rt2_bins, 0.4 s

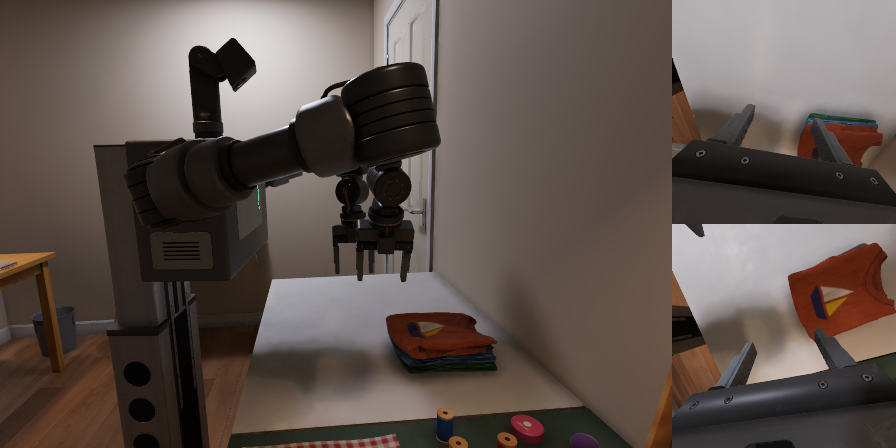R 429 -86 216, -3 28 -96, 100 0 -3, 81. L 374 115 167, 1 -10 -100, 100 1 0, 79. Base. Camera 361 -848 468, -3 98 -18, 100 3 -2

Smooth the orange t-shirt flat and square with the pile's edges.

1 128 128 128 128 128 128 67 128 128 128 128 128 128 73 128 128 128
